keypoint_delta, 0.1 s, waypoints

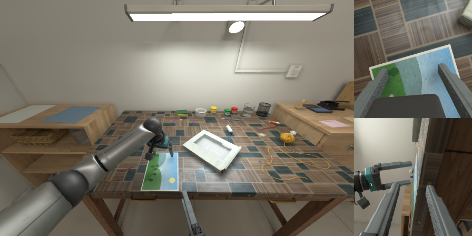R 28 471 227, -26 0 97, 0 100 0, 42. L -70 455 430, 8 94 33, 98 -1 -19, 80. Camera 481, 0 50 87, 100 0 0

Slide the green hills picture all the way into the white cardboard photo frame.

R500500500 L500508500
